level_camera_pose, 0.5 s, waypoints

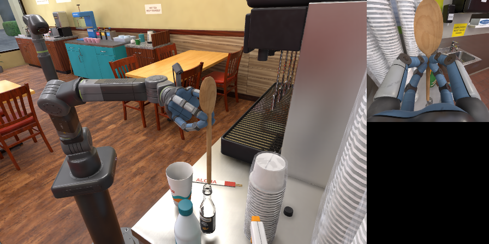R 38 247 454, 54 0 -84, -60 71 -38, 6, tips 0 -11 144, 13 2 145, 4 11 145, -11 -2 145. Camera 633, -3 49 87, 100 6 0
R510562363554500416440571462006t500500500i500500500m500500500r500500500

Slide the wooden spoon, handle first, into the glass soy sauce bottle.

R508564362554498416441570460000t501507496i486497492m497485492r512505492
